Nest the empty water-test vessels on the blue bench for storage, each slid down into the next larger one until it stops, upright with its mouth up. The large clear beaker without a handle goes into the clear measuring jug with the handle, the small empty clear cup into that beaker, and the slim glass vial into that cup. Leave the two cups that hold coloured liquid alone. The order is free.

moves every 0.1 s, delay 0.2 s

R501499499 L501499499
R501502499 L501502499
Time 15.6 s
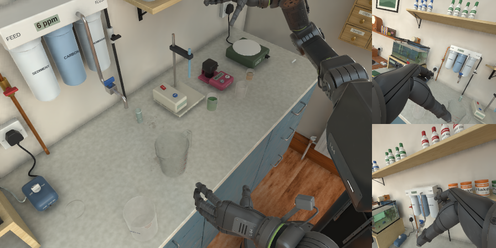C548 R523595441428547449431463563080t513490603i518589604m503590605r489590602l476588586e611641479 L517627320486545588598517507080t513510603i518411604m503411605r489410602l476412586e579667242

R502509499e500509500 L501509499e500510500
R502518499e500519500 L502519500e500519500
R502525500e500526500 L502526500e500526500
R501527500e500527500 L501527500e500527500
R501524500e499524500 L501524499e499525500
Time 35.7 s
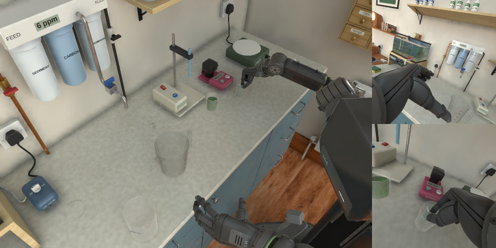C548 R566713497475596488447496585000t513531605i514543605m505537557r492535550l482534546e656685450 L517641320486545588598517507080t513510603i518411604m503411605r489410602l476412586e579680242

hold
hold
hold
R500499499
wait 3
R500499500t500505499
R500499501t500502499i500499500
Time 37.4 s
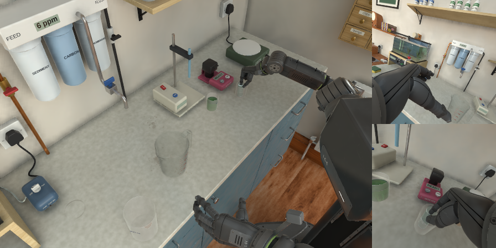C548 R565710498475596488447496585003t513526605i513547606m505537557r492535551l482534546e655684452 L517641320486545588598517507080t513510603i518411604m503411605r489410602l476412586e579680242

R498493505m500500502l500500501
Rm500500502l500500501
Rl500500501
Rl500500501
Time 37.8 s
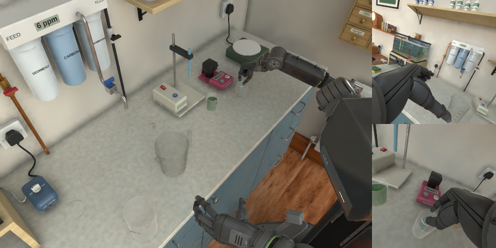C548 R564706500475596488447497585006t513526605i513552606m505537561r492534555l482534547e654683454 L517641320486545588598517507080t513510603i518411604m503411605r489410602l476412586e579680242

Rl500499502
R500500500501500499500t500498500i500501499
R498500500504498496500t500497500i500503499
R497501501507496492500t500497500
R496501501510494489500
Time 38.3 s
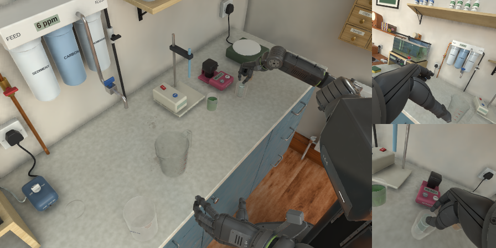C548 R564706500477597490446496584007t513525604i513553605m505537562r492534555l482533550e654682454 L517641320486545588598517507080t513510603i518411604m503411605r489410602l476412586e579680242

R495501501511494487500
R495501500511494487500
R495501500511494487500
R495501501511494487500
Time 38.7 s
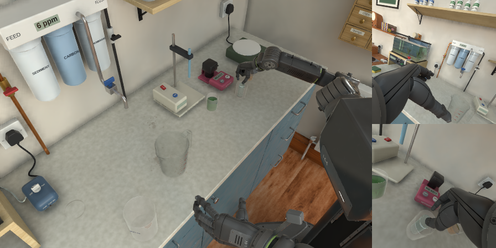C548 R562707501492600501440495580010t513523605i513555605m505537562r492534555l482533550e651678459 L517641320486545588598517507080t513510603i518411604m503411605r489410602l476412586e579680242

R495502501510494488500
R497506500507496492500e494490509
R499511499503498496500
R501512499
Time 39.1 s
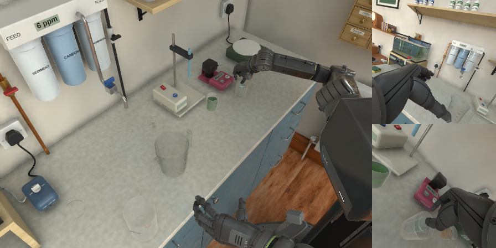C548 R561709502506599512434495575010t513523605i513555605m505537562r492534555l482533550e648674463 L517641320486546588598517507080t513510603i518411604m503411605r489410602l476412586e579680242

R501510499
R501505500
hold
hold
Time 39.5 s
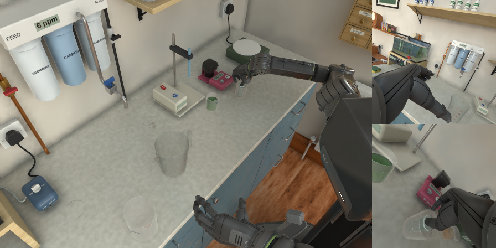C548 R561712502507599513433495574010t513523605i513555605m505537562r492534555l482533550e647675463 L517641320486546588598517507080t513510603i518411604m503411605r489410602l476412586e579680242

hold
R501499501t500506500i500497500
R500499502
Ri500497500
R500499501t500505500i500496500
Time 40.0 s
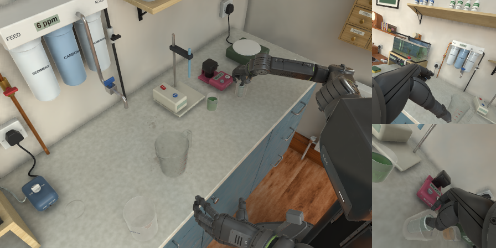C548 R560712502507599513433495574006t513527605i513554605m505537562r492534555l482533550e647675464 L517641320486545588598517507080t513510603i518411604m503411605r489410602l476412586e579680242

Rt500505500
Ri500496500
Rt500505500i500496501
Ri500496500
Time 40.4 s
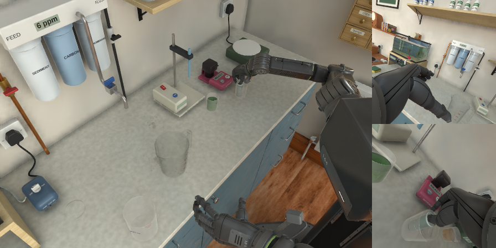C548 R560712503507599513433495574000t513532605i513550605m505537562r492534555l482533550e647674464 L517641320486546588598517507080t513510603i518411604m503411605r489410602l476412586e579680242

Rt500502499i500498499
Rt501506497i501494497m500500499r500500499l500500499
Rt501509496i501492496m500500497r500500497l501500498
Rt501509497i501492497
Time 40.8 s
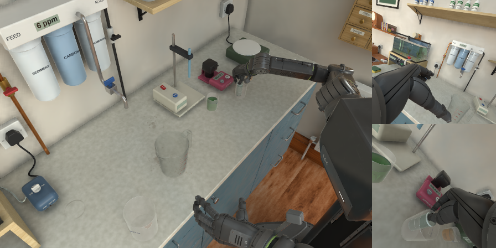C548 R560712503507599513433495574000t512533605i513549605m505537562r492534555l482533550e647674464 L517641320486545588598517507080t513510603i518411604m503411605r489410602l476412586e579680242

Rm500500497l501501498
Rm500500497r500500498l500500498
R501495499r500500498l500500498e500494500 L502495499e500496500
R501487499m500500497r499500498l500500498e500487500 L502487499e500488500
R501477499r499500498e500479500 L501478500e499479500
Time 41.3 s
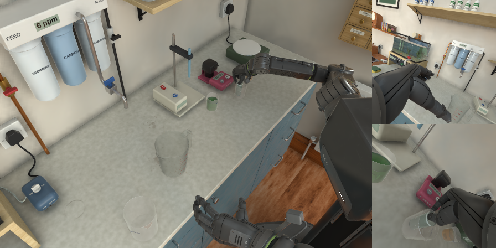C548 R560712503507599513433495574000t513534604i513548605m505537558r492534552l482533547e647674464 L517641320486546588598517507080t513510603i518411604m503411605r489410602l476412586e579680242

R501470499m500500497r500500498l500501498e500475500 L501471499e497473500
R501469499r500501498e500473501 L501469499e497472500
R501471500m500500498e500474501 L502471499e498473500
R501473500m500501498l500501499e500475500 L501474499e499475500
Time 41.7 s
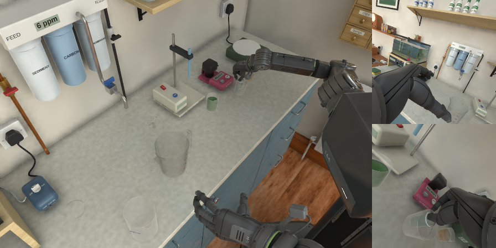C548 R560704502507599513433495574000t513534604i513548605m506537555r492534549l482534544e647666464 L517633320486545588598517507080t513510603i518411604m503411605r489410602l476412586e578671242

R501475500r500501499e500476500 L501476499e501476500
R501478499e500476499 L501479499e503478500
R501485499r500501499e501480499 L502485499e505483500
hold
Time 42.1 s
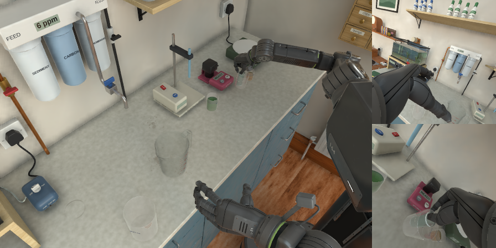C548 R560695503507599513433495574000t513534604i513548605m506538553r492535548l482535543e647657464 L517624320486546588598516507080t513510603i518411604m503411605r489410602l476412586e578662242

hold
hold
hold
Re499507497
